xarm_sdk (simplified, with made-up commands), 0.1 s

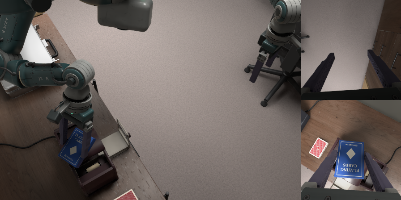R 298 -304 1041, 23 -36 -90, -91 -40 -7, 65. L 393 298 1066, 3 -2 -100, 21 -98 3, 80. Camera 692 -319 1797, -45 30 -84, 55 84 1
right.set_servo_cartesian([298.4, -304.0, 1041.0, -175.8, -25.0, -67.9])
right.set_gripper_position(695)
left.set_servo_cartesian([393.0, 298.0, 1065.6, 178.5, -1.7, 12.2])
left.set_gripper_position(850)

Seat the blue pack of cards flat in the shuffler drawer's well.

right.set_servo_cartesian([297.9, -258.0, 1045.1, -176.4, -23.5, -72.7])
right.set_gripper_position(645)
left.set_servo_cartesian([392.9, 297.8, 1065.5, 178.4, -1.6, 12.2])
